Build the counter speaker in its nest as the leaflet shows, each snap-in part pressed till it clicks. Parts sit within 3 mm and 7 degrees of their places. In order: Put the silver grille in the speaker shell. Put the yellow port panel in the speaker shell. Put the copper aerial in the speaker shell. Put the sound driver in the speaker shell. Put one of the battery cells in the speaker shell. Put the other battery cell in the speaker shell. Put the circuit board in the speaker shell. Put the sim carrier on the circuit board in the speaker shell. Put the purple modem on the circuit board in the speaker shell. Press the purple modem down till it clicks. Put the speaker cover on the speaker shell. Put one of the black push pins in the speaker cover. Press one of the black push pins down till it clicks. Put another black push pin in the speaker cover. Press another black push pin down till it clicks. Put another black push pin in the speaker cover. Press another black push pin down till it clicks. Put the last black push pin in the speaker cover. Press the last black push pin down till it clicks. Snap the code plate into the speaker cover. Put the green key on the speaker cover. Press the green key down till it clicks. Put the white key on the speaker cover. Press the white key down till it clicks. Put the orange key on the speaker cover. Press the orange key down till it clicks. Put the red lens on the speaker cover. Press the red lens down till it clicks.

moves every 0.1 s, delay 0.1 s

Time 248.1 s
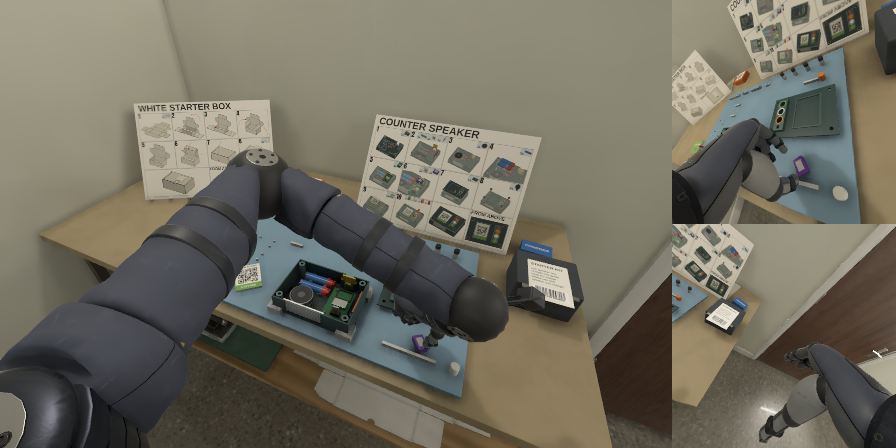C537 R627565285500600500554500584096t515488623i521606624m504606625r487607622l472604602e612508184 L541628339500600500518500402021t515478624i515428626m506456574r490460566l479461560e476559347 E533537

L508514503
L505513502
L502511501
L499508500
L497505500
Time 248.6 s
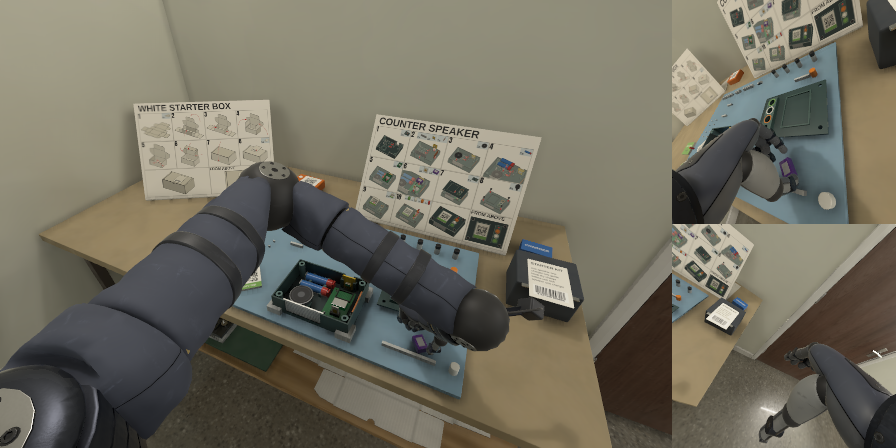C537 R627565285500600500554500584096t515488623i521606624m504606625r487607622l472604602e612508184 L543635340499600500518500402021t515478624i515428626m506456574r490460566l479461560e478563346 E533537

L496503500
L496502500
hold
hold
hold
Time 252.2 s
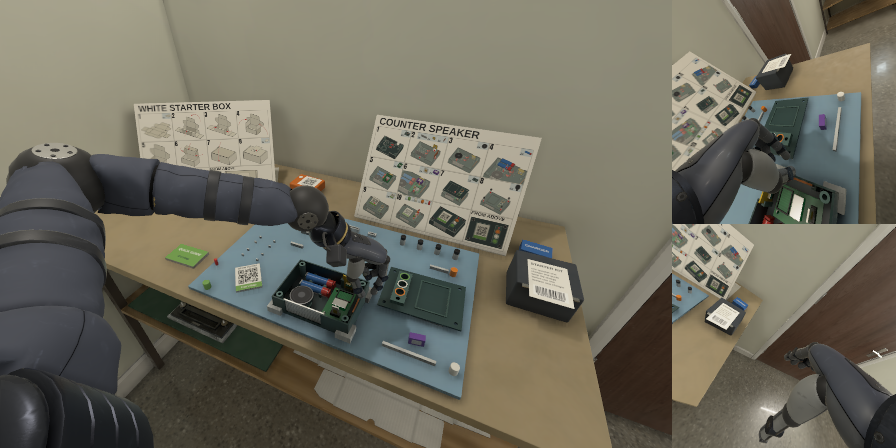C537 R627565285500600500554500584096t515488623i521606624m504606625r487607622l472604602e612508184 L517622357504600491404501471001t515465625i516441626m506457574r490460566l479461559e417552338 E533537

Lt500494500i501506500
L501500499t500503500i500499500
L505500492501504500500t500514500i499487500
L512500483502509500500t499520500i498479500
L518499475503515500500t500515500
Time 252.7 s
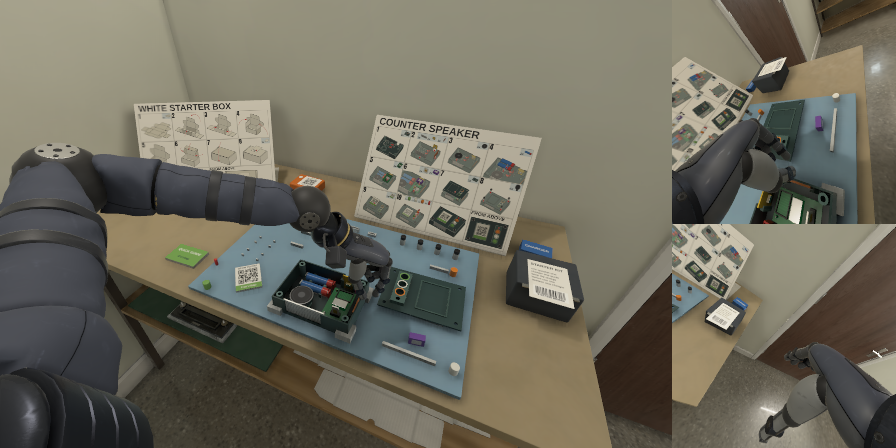C537 R627565285500600500554500584096t515488623i521606624m504606625r487607622l472604602e612508184 L519622354503600492403501477014t515473625i516433626m506456574r490460566l479461560e419552339 E533537

L522499470504521500500
L521501471504523500500
L518503474503522500500e523500509
L514506480503519500500e519500507
L511508485502516500500e516502506
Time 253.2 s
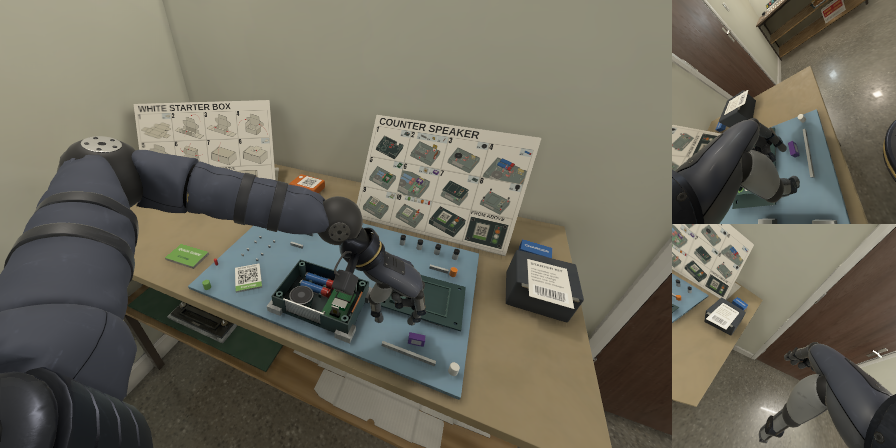C537 R627565285500600500554500584096t515488623i521606624m504606625r487607622l472604602e612508184 L529623340501600499401501517026t515481625i515424626m506456574r490460566l479461560e430552344 E533537

L507510491501510500500e511506504
Re500498500 L503512496501505500500e507506503
L500509499
L500502500500501500500
hold
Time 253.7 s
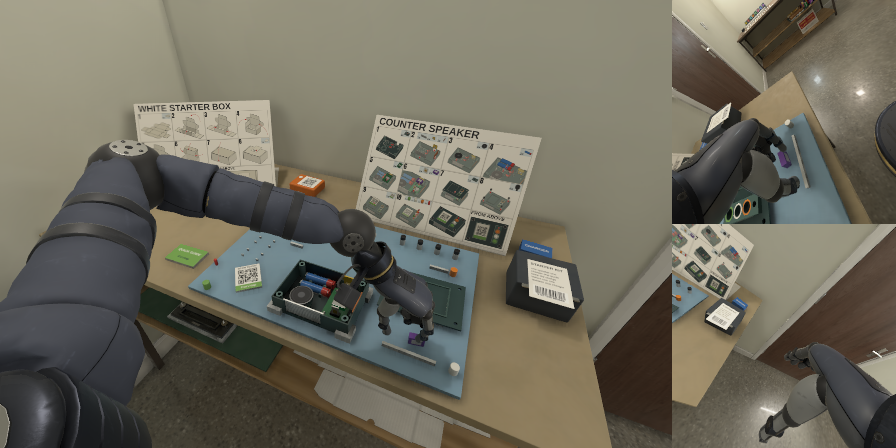C537 R627565285500600500554500584096t515488623i521606624m504606625r487607622l472604602e612508184 L531628337500600500404500527026t515481625i515424626m506456574r490460566l479461560e434554345 E533537

hold
hold
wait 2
L500507501500498500500
L501513502500496500500
L501515501
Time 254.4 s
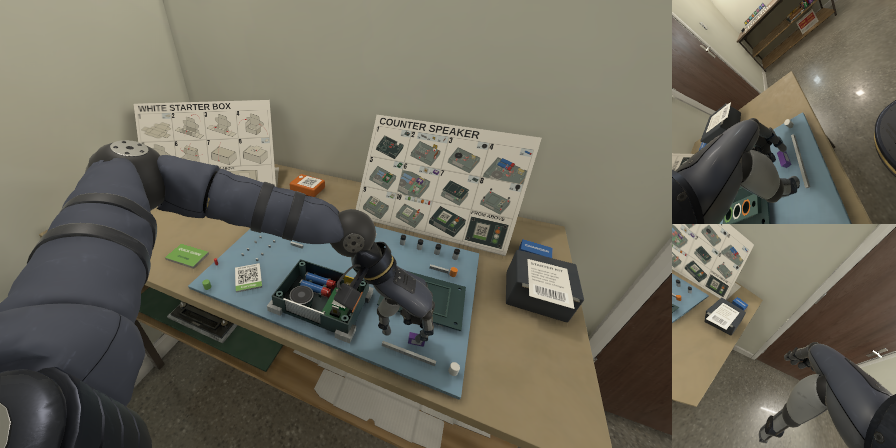C537 R627565285500600500554500584096t515488623i521606624m504606625r487607622l472604602e612508184 L532629337500600500403500526026t515481625i515424626m506456574r490460566l479461560e434555346 E533537

L501513501
L500508501
L500503502
L500500503
L501499504
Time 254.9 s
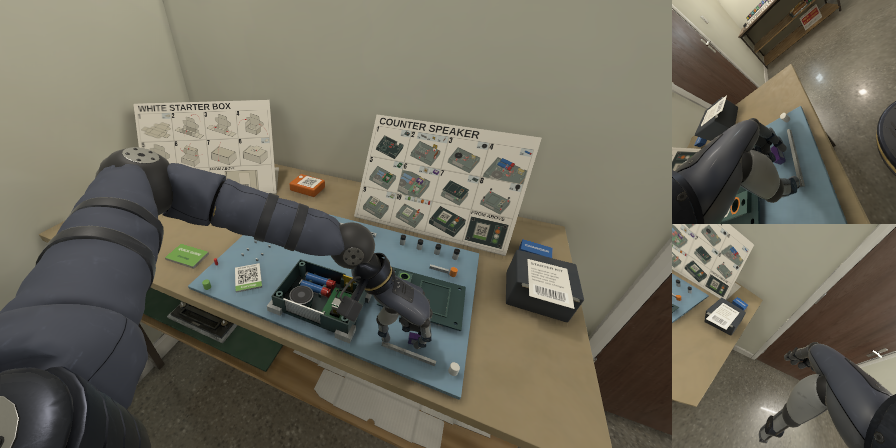C537 R627565285500600500554500584096t515488623i521606624m504606625r487607622l472604602e612508184 L532634338500600500403500524026t515481625i515424626m506456574r490460566l479461560e435557346 E533537

L501498505
L501498505
L501497505
L501497505
L502497505
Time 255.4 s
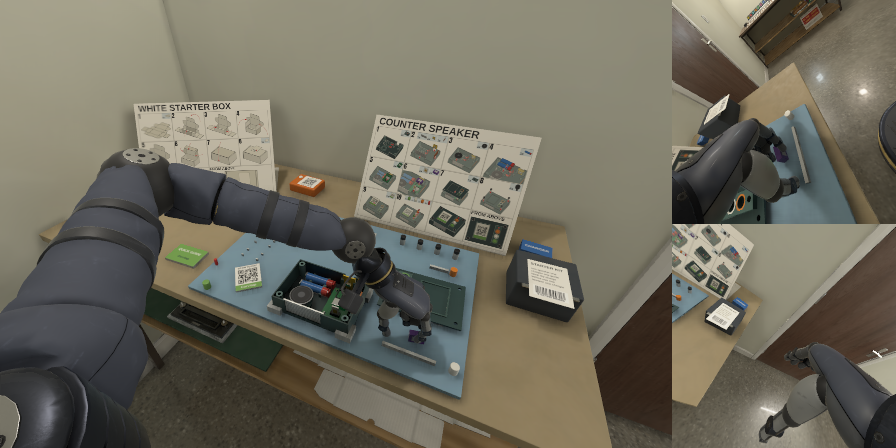C537 R627565285500600500554500584096t515488623i521606624m504606625r487607622l472604602e612508184 L532633341500600500403500524026t515481625i515424626m506456574r490460566l479461560e435557346 E533537

L502498504
L501498504
L501498505
L501495505
L502492503
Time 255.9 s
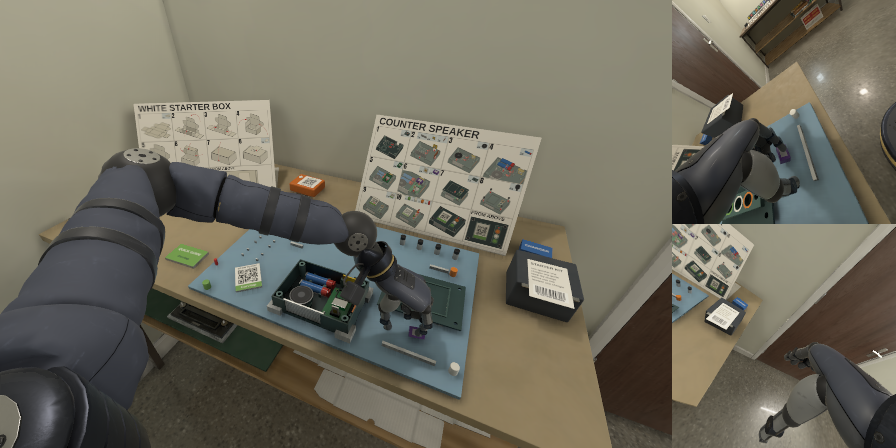C537 R627565285500600500554500584096t515488623i521606624m504606625r487607622l472604602e612508184 L533632344500600500403500524026t515481625i515424626m506456574r490460566l479461560e436557346 E533537

L508490502
L514491502e514494503
L517493503e515493503
L516496504
L510498503
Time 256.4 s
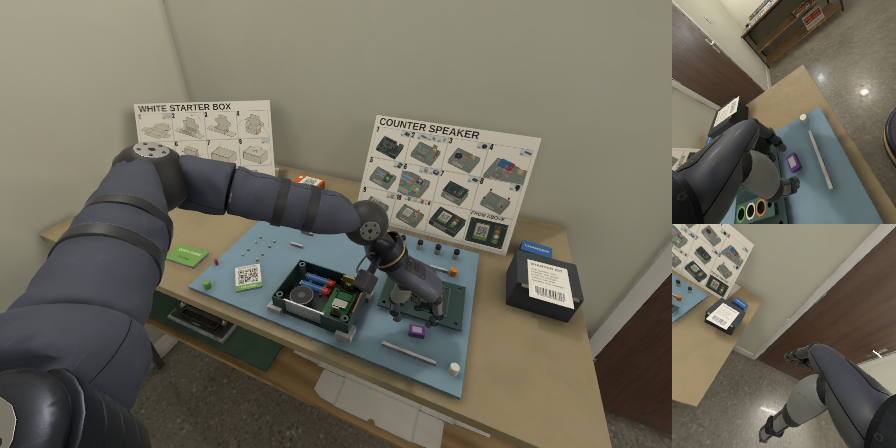C537 R627565285500600500554500584096t515488623i521606624m504606625r487607622l472604602e612508184 L539627345500600500403500524026t515481625i515424626m506456574r490460566l479461560e442555348 E533537

hold
hold
hold
hold
hold
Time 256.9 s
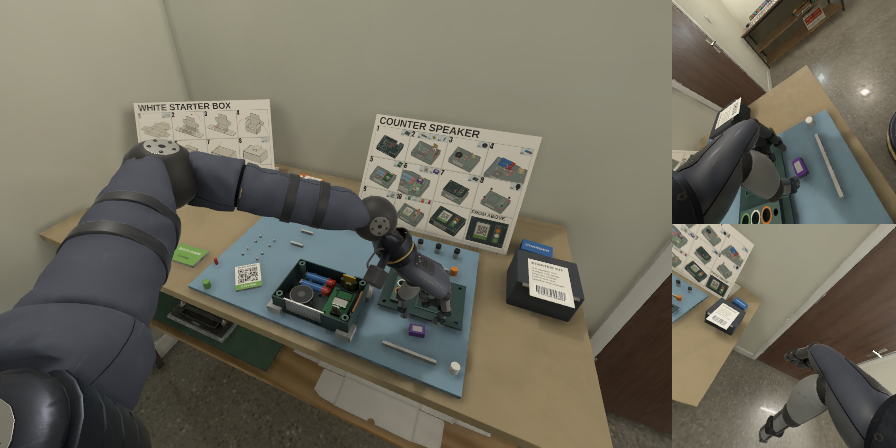C537 R627565285500600500554500584096t515488623i521606624m504606625r487607622l472604602e612507184 L541627346500600500403500524026t515481625i515424626m506456574r490460566l479461560e443555348 E533537

hold
hold
L499507500500499500500
L499514499500498500500
L500517499500498500500
L500516499
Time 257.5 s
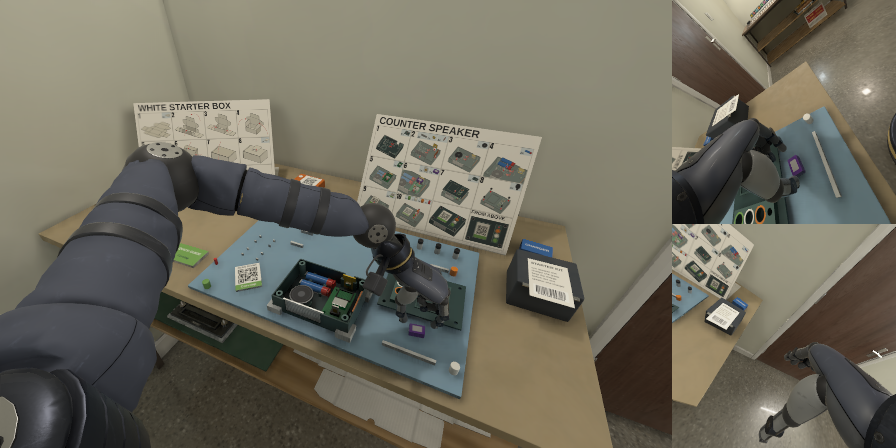C537 R627565285500600500554500584096t515488623i521606624m504606625r487607622l472604602e612507184 L541631346500600500402500522026t515481625i515424626m506456574r490460566l479461560e443557348 E533537

L499514500
L500509500
L500505500
hold
hold
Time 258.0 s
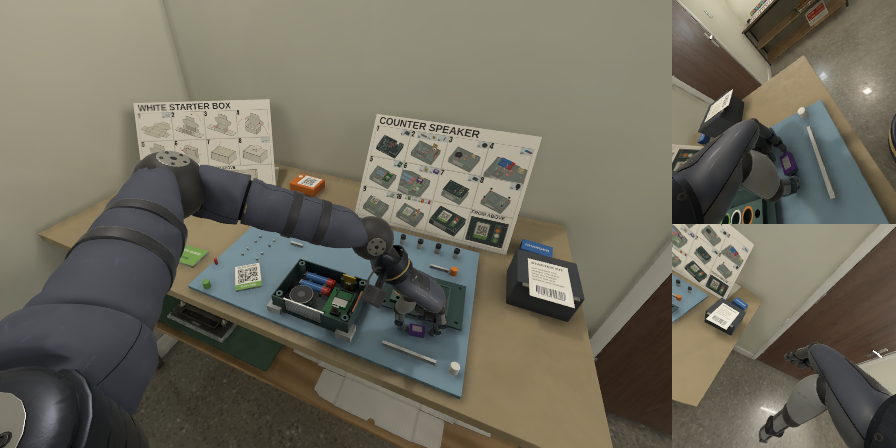C537 R627565285500600500554500584096t515488623i521606624m504606625r487607622l472604602e612507184 L541636346500600500402500522026t515481625i515424626m506456574r490460566l479461560e444559348 E533537

Lt500494500i500506500
Lt500493500i500507500
Lt500494500i500508500
Lt500494499i500508499
Li500508499
Lt500498499i500505499
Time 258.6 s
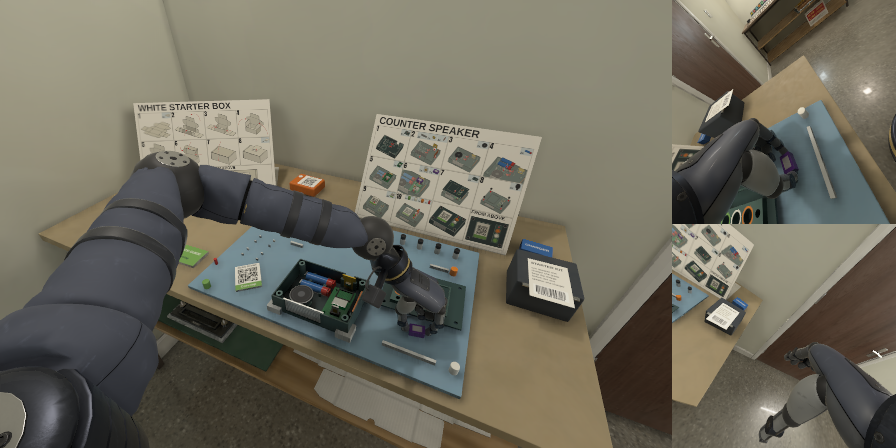C537 R627565285500600500554500584096t515488623i521606624m504606625r487607622l472604602e612507184 L541636346500600500402500522015t515474624i515432626m506457574r490460566l479461560e444559348 E533537

Lt500492498i501510497m500500498r500500499l500499499
Lt501486497i502514496m500500497r500500497l501500497
Lt501484496i502515496m500500497l501500497
Li502514496m500500497r500500497l501500497
Lm500500497r500500497l500500497
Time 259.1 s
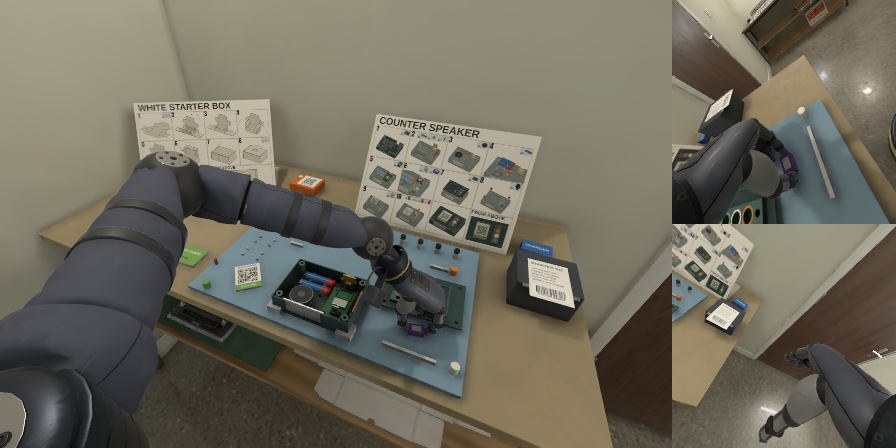C537 R627565285500600500554500584096t515488623i521606624m504606625r487607622l472604602e612507184 L541636346500600500402500522013t515474624i515434625m506456571r490460563l479461556e444559348 E533537

Lm500500497r500500497
L500499499m500500497r500500497l500500498
L500495499
L499490500m500500497r500499497l500499498
L497485502
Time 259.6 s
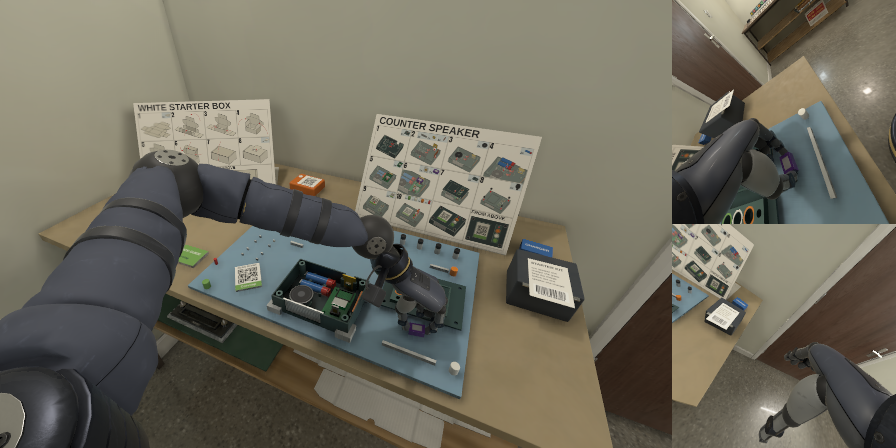C537 R627565285500600500554500584096t515488623i521606624m504606625r487607622l472604602e612507184 L541634345500600500402500522013t515474624i515434625m506456566r490460558l479460553e443558348 E533537

L492482505499501499500m500500497e490494498
L482479511497503499500m500499498r499499499l500499499e481497496
L472478517496504499500e474501494
L464481521496505499500e468504491
L460484524496506498500r500498499l500499499e469505490
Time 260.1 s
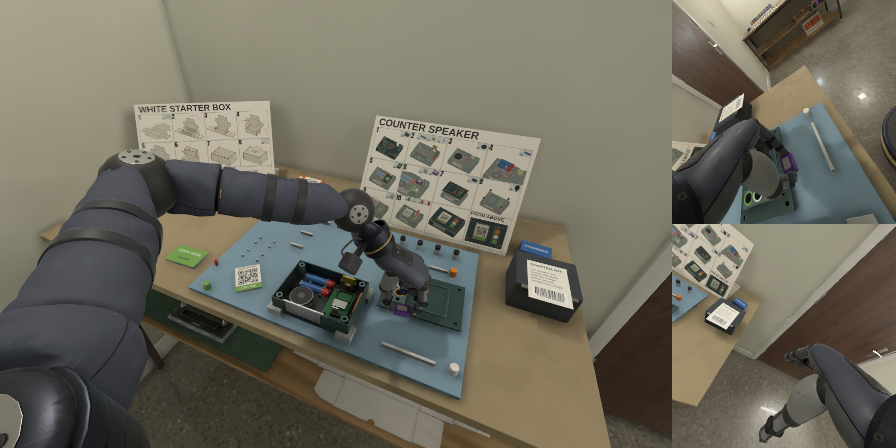C537 R627566285500600500554500584096t515488623i521606624m504606625r487607622l472604602e612508184 L529624352502600495404503527014t515474624i515434625m506455563r490458557l478459551e431558345 E533537

L458488526495506498500e473506490
L458492525495506499500e478505491
L461500523495506499500e485505493
L468506519496506498500
L481516511
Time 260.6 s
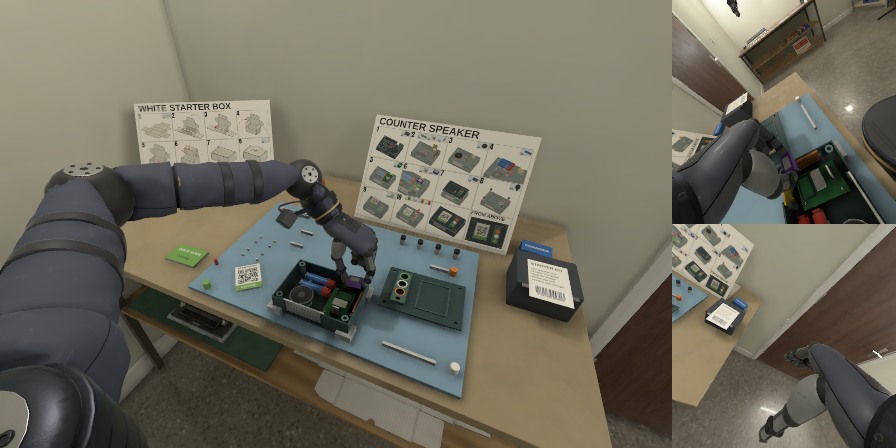C537 R627565285500600500554500584096t515488623i521606624m504606625r487607622l472604602e612508184 L508621365505599487408510538014t515474624i515434625m506455563r490457556l478458551e420561340 E533537

L494522504499501500500
L500520500
L501515500500500501500
L500508500
hold
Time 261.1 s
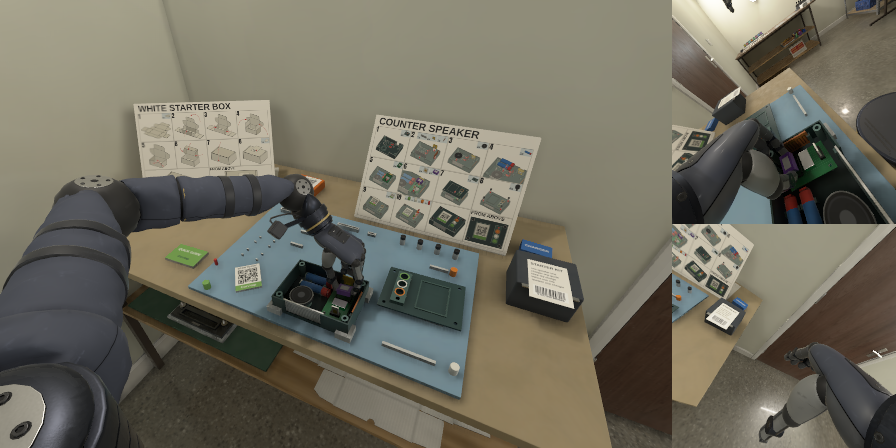C537 R627565285500600500554500584096t515488623i521606624m504606625r487607622l472604602e612508184 L506630366505599485408510538014t515474624i515434625m506455563r490457556l478458551e421564341 E533537

hold
hold
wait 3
L500503500
L500506500499500500500
L501505501
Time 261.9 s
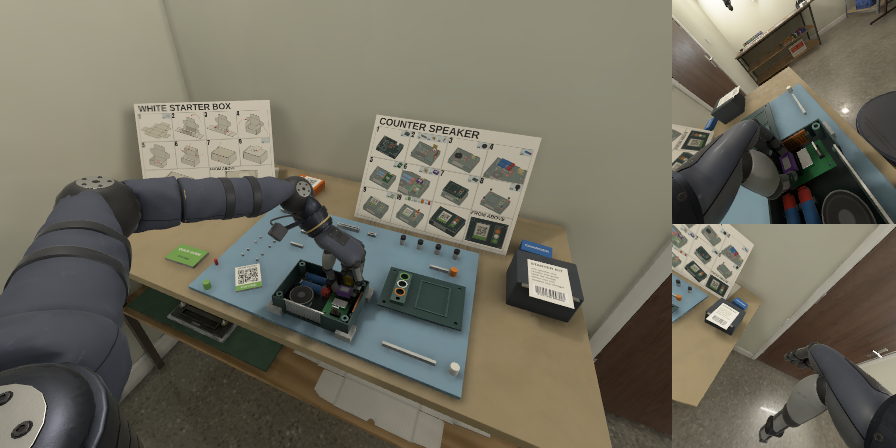C537 R627565285500600500554500584096t515488623i521606624m504606625r487607622l472604602e612508184 L506631366505599485408510538014t515474624i515434625m506455563r490457556l478458551e422565341 E533537

L501502502
L499500502502500499500
L497500500505500498500
L497501498509500500500
L499501497510500502500
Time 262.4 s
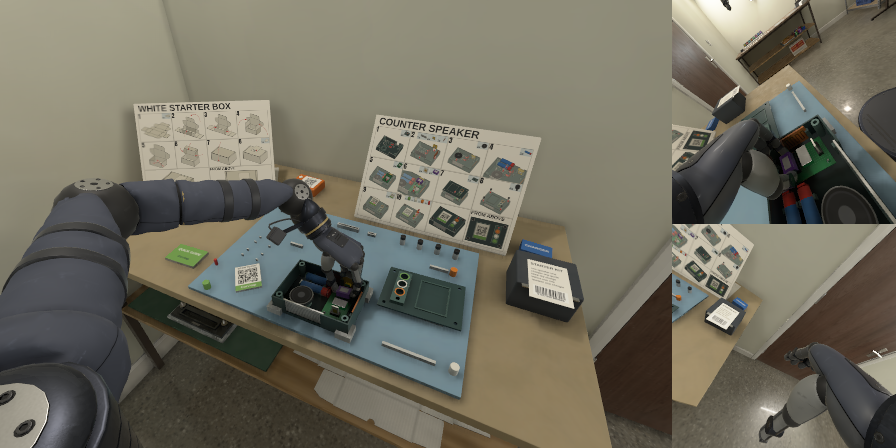C537 R627565285500600500554500584096t515488623i521606624m504606625r487607622l472604602e612508184 L506632366505600492408508539014t515473624i515434625m506455563r490457556l478458551e420565340 E533537

L500501498507500503500
L501501499504500504500
L501501499
L501501499
hold
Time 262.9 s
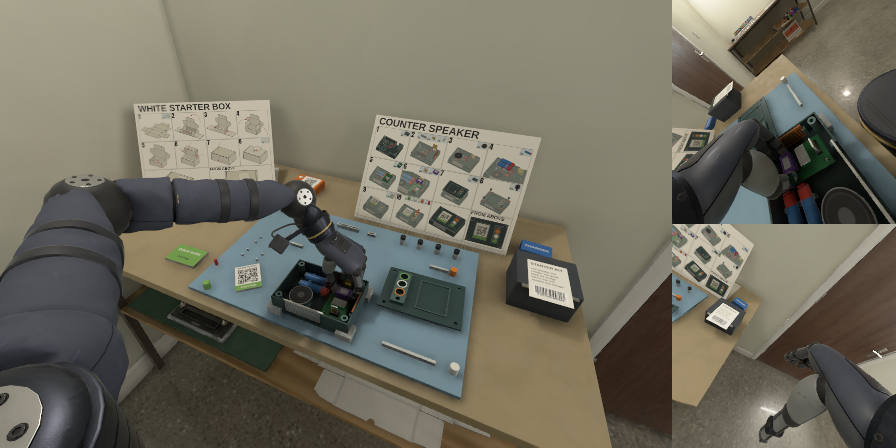C537 R627565285500600500554500584096t515488623i521606624m504606625r487607622l472604602e612508184 L506633366501600500408501539014t515474624i515434625m506455563r490457556l478458551e419563340 E533537

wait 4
Lt501493498i501507498
Lt500501500i500501500
Lt500501500i500498500
Lt500502500i500497500
Lt500503500i500496500
Lt500505500i500493500m500500502r500501502l500501501
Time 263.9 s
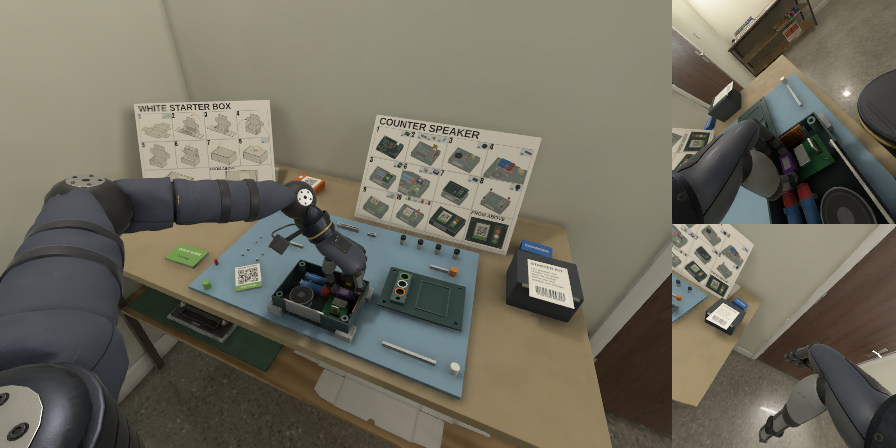C537 R627565285500600500554500584096t515488623i521606624m504606625r487607622l472604602e612508184 L506633366501600499408501539017t515476624i515433625m506455563r490457556l478458551e419564340 E533537

Lt500503500i500492500m500500506r500502505l501502505
Li500492500m500502507r500501504l500501504
Li500491500r500502506l501502504
Lt500503500i500491500m500501504r500501505l501501504
L502496498500500500500t500504501i500490501r500501504l501501504
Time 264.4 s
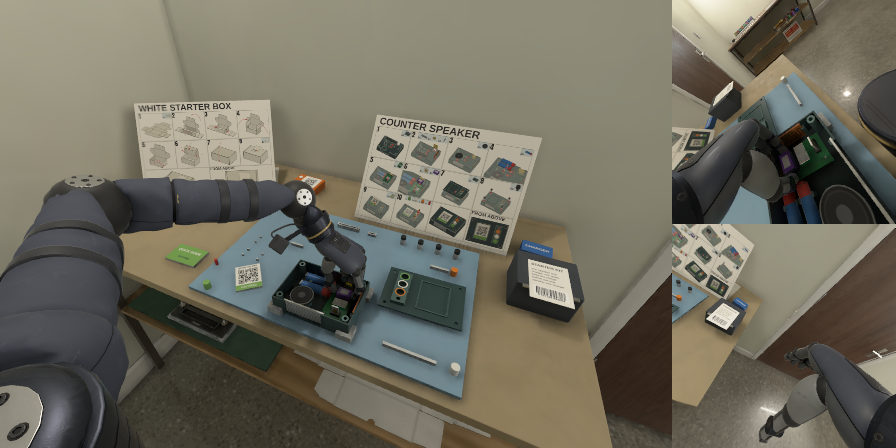C537 R627565285500600500554500584096t515488623i521606624m504606625r487607622l472604602e612508184 L506633366501600499408501539018t515477624i515431625m506457570r490459562l478461556e419564340 E533537

L502489498m500500502r500500502e499492500
L498486500t500504501i499490500m500499502r500500501
L492488504501500501500t500501500i499492500m500499502r500500501
L486493507t500499500i499500500
L485498507i500505500
